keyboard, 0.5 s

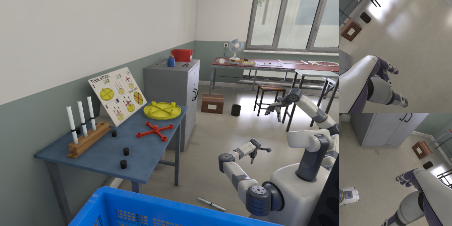R 736 576 1240, 0 100 0, -33 0 94, 96, tips 15 -12 123, 21 106 124, 4 106 125, -13 107 122, -28 104 102. L 659 948 1241, 0 100 0, -42 0 -91, 33, tips 14 -14 128, 21 -87 129, 5 -37 90, -10 -41 62, -21 -39 56. Base. Camera 1273, 0 41 91, 100 -1 0

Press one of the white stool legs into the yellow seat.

L> z38 thumb 2 6 -1 index -2 -2 -1 middle 0 -1 -3 ring 0 0 2 little 0 0 1
